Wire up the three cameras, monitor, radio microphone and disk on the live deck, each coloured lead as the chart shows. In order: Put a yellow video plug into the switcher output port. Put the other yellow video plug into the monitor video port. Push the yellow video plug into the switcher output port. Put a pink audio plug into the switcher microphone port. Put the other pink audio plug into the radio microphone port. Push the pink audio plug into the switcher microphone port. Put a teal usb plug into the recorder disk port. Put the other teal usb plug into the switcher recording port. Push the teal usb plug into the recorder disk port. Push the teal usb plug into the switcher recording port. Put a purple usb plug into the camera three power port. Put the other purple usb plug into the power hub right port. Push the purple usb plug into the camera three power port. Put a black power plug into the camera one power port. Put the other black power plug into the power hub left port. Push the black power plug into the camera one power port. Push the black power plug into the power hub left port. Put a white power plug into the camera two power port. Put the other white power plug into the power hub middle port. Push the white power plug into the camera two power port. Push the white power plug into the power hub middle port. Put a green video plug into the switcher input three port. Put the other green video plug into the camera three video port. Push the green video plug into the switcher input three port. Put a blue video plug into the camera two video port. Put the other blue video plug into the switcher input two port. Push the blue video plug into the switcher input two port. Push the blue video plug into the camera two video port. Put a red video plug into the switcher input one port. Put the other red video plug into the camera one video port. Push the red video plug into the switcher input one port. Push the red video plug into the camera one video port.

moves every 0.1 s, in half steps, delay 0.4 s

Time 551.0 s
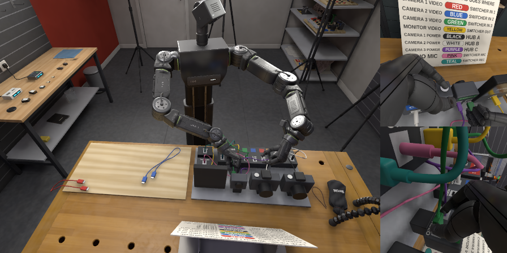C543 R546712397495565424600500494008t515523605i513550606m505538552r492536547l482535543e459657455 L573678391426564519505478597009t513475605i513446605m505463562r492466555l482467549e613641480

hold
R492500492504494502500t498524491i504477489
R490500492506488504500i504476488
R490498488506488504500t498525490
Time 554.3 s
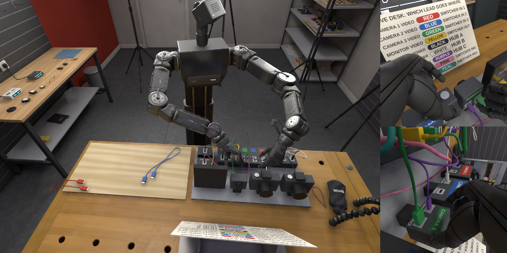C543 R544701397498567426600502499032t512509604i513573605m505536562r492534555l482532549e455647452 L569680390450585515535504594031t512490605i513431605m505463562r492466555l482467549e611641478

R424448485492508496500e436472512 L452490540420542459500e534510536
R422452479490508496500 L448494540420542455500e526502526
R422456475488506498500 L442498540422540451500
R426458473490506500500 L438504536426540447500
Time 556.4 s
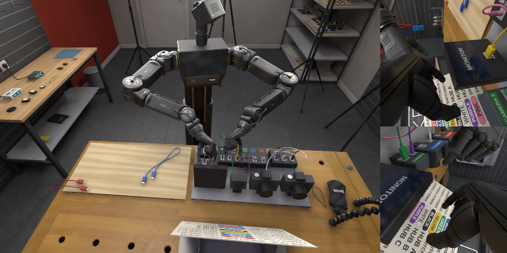C543 R506675389486563424598501483031t512509604i513569605m505536562r492534556l482533550e418629461 L536681400499566425599510508031t512490605i513431605m505463562r492466555l482467549e608644483

B486460467
B491473478
hold
hold
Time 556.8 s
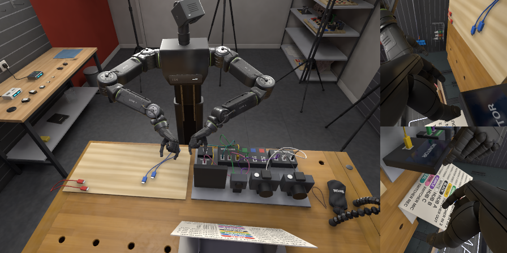C543 R460675397477563426596500471031t512509604i513569605m505536562r492534556l482533550e386629479 L491680404491566425600509496031t512490605i513431605m505463562r492466555l482467549e577644477

hold
hold
hold
hold
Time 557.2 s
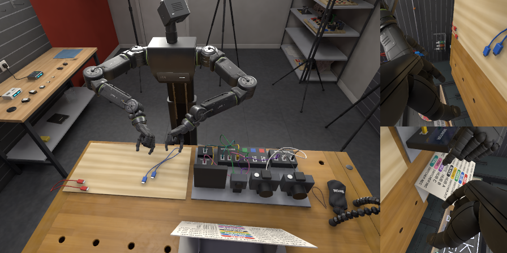C543 R443675402473563427594500466031t512509604i513569605m505536562r492534556l482533550e376629485 L474680408487566426599509491031t512490605i513431605m505463562r492466555l482467549e567644476

hold
hold
hold
hold
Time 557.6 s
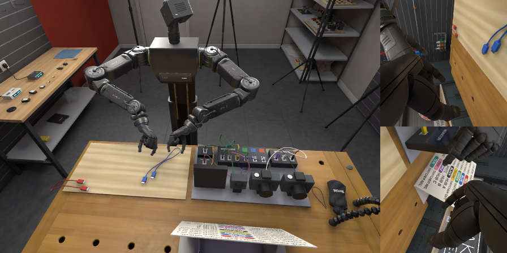C543 R445675402473563428594501466031t512509604i513569605m505536562r492534556l482533550e376629485 L476680407487566426599510491031t512490605i513431605m505463562r492466555l482467549e567644476

hold
hold
R498504504
R492528504500498500500
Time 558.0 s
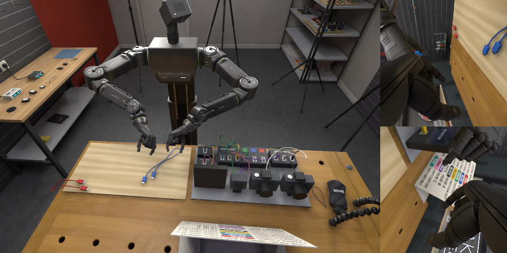C543 R444675402473563428594501466031t512509604i513569605m505536562r492534556l482533550e376629485 L476680407487566426599510491031t512490605i513431605m505463562r492466555l482467549e567644476

R486562504500494500500
R474602504500492500500
R466632504500490498500
R460652504500488498500
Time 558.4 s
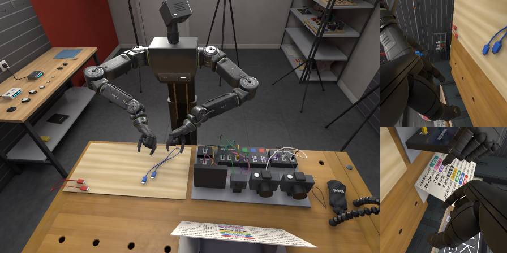C543 R444675402473563427594501466031t512509604i513569605m505536562r492534556l482533550e376630485 L476680407487566426599510491031t512490605i513431605m505463562r492466555l482467549e567644476

R462656506500486498500
R466642508500488500500
R472618508500490500500
R482578508
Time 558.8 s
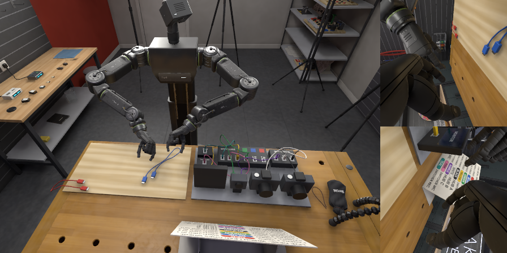C543 R441688402476564427595501469031t512509604i513569605m505536562r492534556l482533550e375637486 L476680407487566426599510491031t512490605i513431605m505463562r492466555l482467549e567644476

R490540504
hold
hold
hold
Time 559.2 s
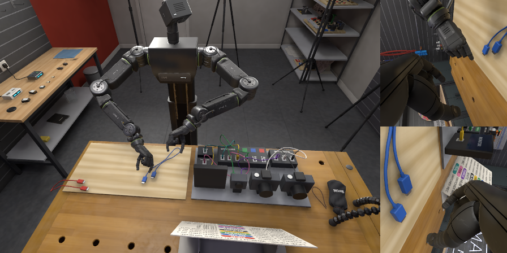C543 R436711402481564426597500475031t512509604i513569605m505536562r492534556l482533550e375651490 L476680407487566426599510491031t512490605i513431605m505463562r492466555l482467549e567644476

hold
hold
hold
hold
R502498502
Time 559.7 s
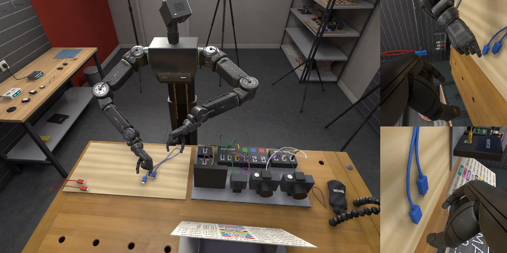C543 R435716402482564425597500477031t512509604i513569605m505536562r492534556l482533550e376655491 L476680407487566426599510491031t512490605i513431605m505463562r492466555l482467549e567644476

hold
hold
R500498502
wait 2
R498510504500496500500t500505500i500495500
R498524506500494500500
R496540506500492500500i500495500
R498546506t500504500i500495500
R498544506500496500500t500504500i500495500
R500536506t500504500i500495500
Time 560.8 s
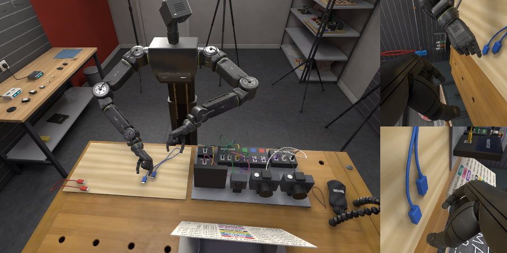C543 R435717402483564425597500477028t512511604i513567605m505536562r492534556l482533550e376655490 L476680407487566426599510491031t512490605i513431605m505463562r492466555l482467549e567644476

R500522504t500504500i500496500
R500512504t500504500i500496500
Rt500504500i500496500
R500500502t500504500i500496500
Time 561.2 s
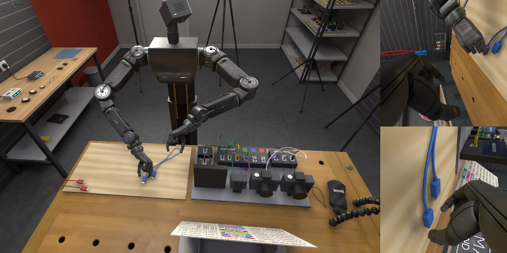C543 R434723402485564425598500480021t513516604i513562605m505536562r492534556l482533550e378658491 L476680407487566426599510491031t512490605i513431605m505463562r492466555l482467549e567644476

Rt500504500i500495500
Rt500505500i500495500
Ri501495500
Rt500503499i501496499
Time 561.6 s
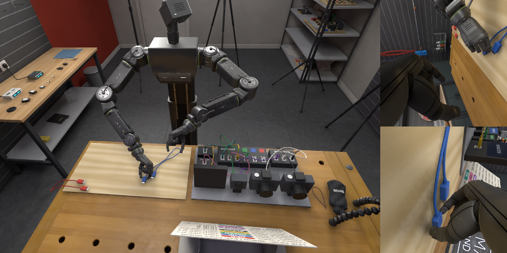C543 R434726403485564425598500481013t513521605i513556605m506536562r492534556l482533550e379661492 L476680407487566426599510491031t512490605i513431605m505463562r492466555l482467549e567644476

Rt501511497i502489496m500500498r500500498l500500498
Rt502518494i503483493m500500497
Rt502519493i503482493r500500497l501500498
Rt502520493m500500497l501500498
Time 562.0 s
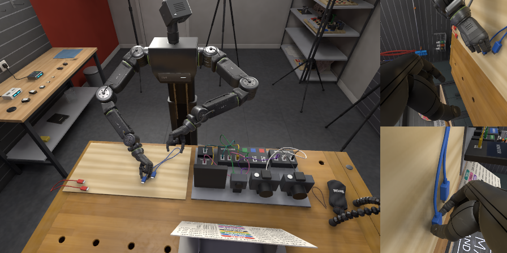C543 R434726403485564425598500481009t513523605i513553606m506536562r492534556l482533550e379661491 L476680407487566426599510491031t512490605i513431605m505463562r492466555l482467549e567644476

Ri502482493m500500497r500500498
Rr500500498l500500498
Rm500500497r500500498l500500498
hold
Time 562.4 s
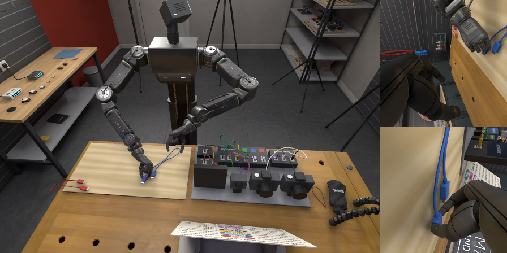C543 R434726403485564425598500481007t513525604i514552605m506536560r492534553l482533548e379661491 L476680407487566426599510491031t512490605i513431605m505463562r492466555l482467549e567644476

R500500504m500500497r500500498l500500498
hold
hold
R500474504t503519494m500501499r500501498l500501499 L484518504500502498500
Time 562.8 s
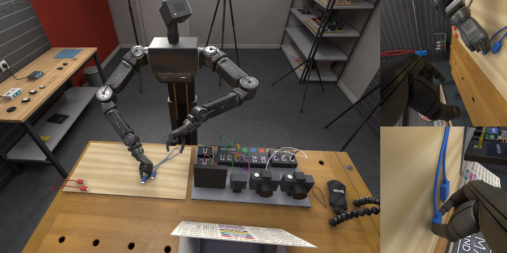C543 R434726403485564425598500481006t513525604i514552605m506536555r492534550l482533545e379661491 L476680407487566426599510491031t512490605i513431605m505463562r492466555l482467549e567644476

R498448504 L466540506498504496500
R482414508 L440568510498506494500
R460398514500502500500 L424586511496508494500
R430396523500504498500 L412600513496510494500
R404406531500506498500t503519493r499501499l500501499 L406608513496512492500
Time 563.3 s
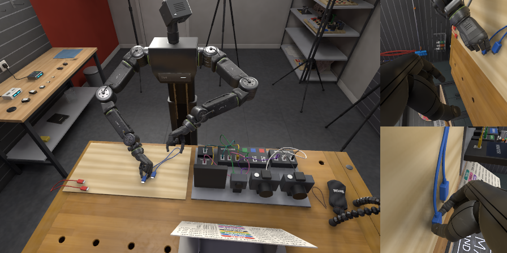C543 R434723403485564425598500481007t513525604i514552605m506537553r492534548l482534543e377659491 L474683407487566426599509490031t512490605i513431605m505463562r492466555l482467549e565646475

R390416537498506498500 L404610515496512492500
R386426537498506500500 L408608515496510492500
R398436533 L420594513496508494500
R416448527500504500500 L434576511496508494500
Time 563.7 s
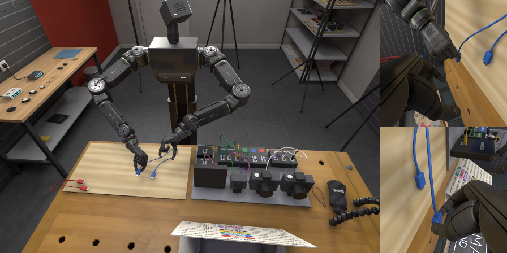C543 R428710405484564425598500480007t513525604i514552605m506537553r492535548l482534543e371649493 L464695408485565426599506486031t512490605i513431605m505463562r492466555l482467549e558652473

R446466520 L458548508
L480526506
hold
hold
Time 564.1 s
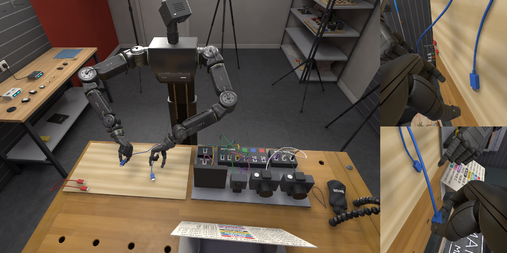C543 R409697410482563424597499477007t514525604i514552605m506537553r491535547l482535542e358635504 L448713410484565425598501480031t512490605i513431605m505463562r492466555l482467549e540663471

hold
hold
hold
hold
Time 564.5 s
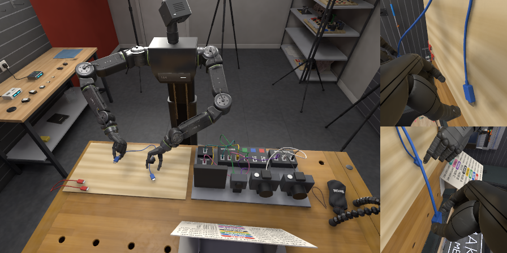C543 R405695411482563425597499476007t514525604i514552605m506537553r491535547l482535542e356632506 L445716410484564425598500478031t512490605i513431605m505463562r492466555l482467549e537665471

R504496502 L504498502
hold
hold
R502498502
hold
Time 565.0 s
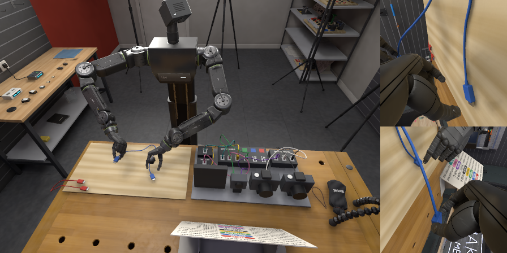C543 R405695411482563425597499476007t514525604i514552605m506537553r491535547l482535542e356632506 L445716410483564425598500478031t512490605i513431605m505463562r492466555l482467549e537665471

hold
L500500502500490500500
L496502500500478500500
L492504498500464500500
L490504494500452500500
L490506492500442500500
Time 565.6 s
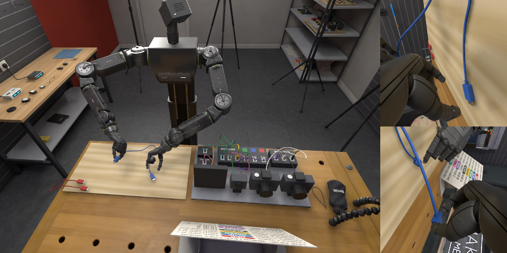C543 R405695411482563425597499476007t514525604i514552605m506537553r491535547l482535542e356632506 L445716410484564425598500478031t512490605i513431605m505463562r492466555l482467549e537665472

L488506490498438500500
L488508492498436500500
L488506492498438500500
L490506494498446500500
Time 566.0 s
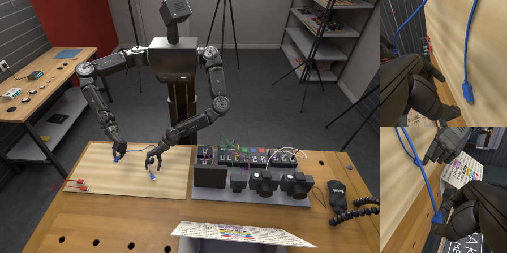C543 R405695411482563425597499476007t514525604i514552605m506537553r491535547l482535542e356632506 L444717409495565424600500493031t512490605i513431605m505463562r492466555l482467549e533673476

L492504494498456500500
L496502498498470500500
hold
hold
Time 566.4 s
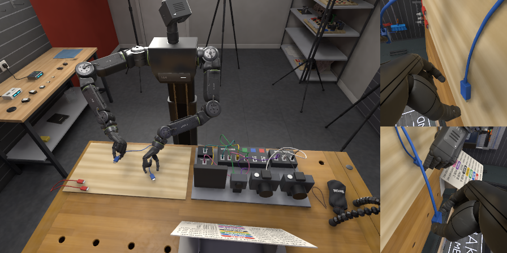C543 R405695411482563425597499476007t514525604i514552605m506537553r491535547l482535542e356632505 L443718407520565427597500526031t512490605i513431605m505463562r492466555l482467549e521682482

hold
hold
L500514502500498500500t500496500i500503500l501501501e494492494
L500528500500496500500t500493500i500505500e490488490
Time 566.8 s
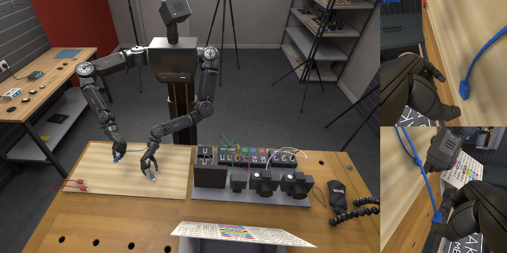C543 R405695411482563425597499476007t514525604i514552605m506537553r491535547l482535542e356632505 L442719406534565432590500544031t512490605i513431605m505463562r492466555l482467549e513683485

L500538500i500505500e486486490
L502538500500496500500t500495499i500505500e488490494
L504526502t500495499i500505500e490494498
Lt500496500i500505500e494496498
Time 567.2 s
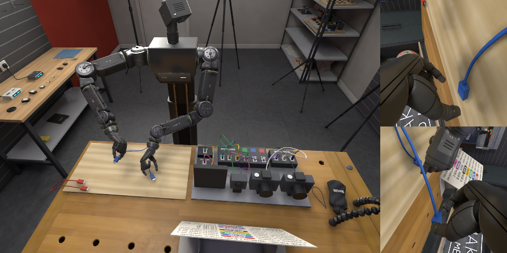C543 R405695411482563425597499476007t514525604i514552605m506537553r491535547l482535542e356632505 L442721407535565432589500546027t513487605i513433605m505463562r492466555l482467550e512683484

Lt500497500i500505500
L502500502t500497500i500505500e498490492
Lt500496500i500505500e498488490
Lt500496500i500505500
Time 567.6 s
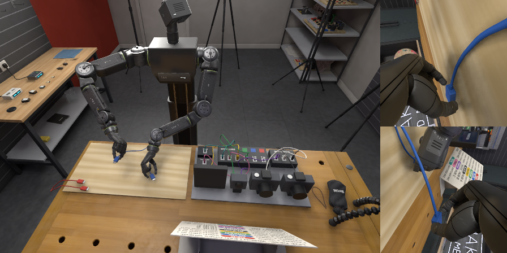C543 R405695411482563425597499476007t514525604i514552605m506537553r491535547l482535542e356632505 L442726406536564433588500547018t513481604i513439605m505463562r492466556l482468550e511682484

Lt500496500i500505500e500486488
Lt500496500i500505500
Lt500496499i500505499
Lt501489497i502511496m500500498r500500498l500500498
